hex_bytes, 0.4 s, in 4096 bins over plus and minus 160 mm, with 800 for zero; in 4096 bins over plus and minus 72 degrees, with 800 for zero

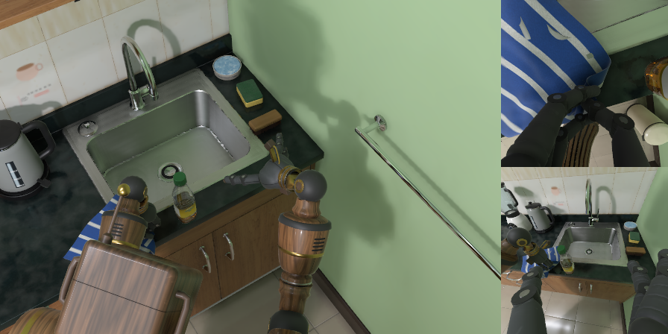R -37 1373 1062, -60 46 65, 74 0 68, 126, tips 0 -76 145, 23 103 129, 0 74 146, -23 102 129. L -358 1685 1061, -2 100 8, 99 0 16, 0, tips 0 4 142, 23 12 140, 0 -10 149, -23 14 139. Camera 1884, -2 79 61, 100 3 0

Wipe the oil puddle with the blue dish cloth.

8008008008008008000008008008008008008008008008008008008007FA7FC875800800800FFF800800800800800800800800800800800800
